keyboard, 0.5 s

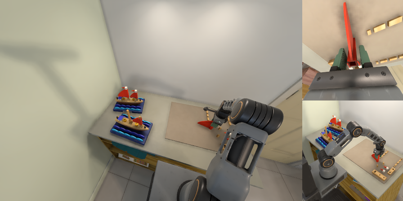R 480 670 413, 0 100 0, 50 0 87, 36. Base. Camera 1556, 0 71 70, 100 0 0

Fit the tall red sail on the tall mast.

> x36
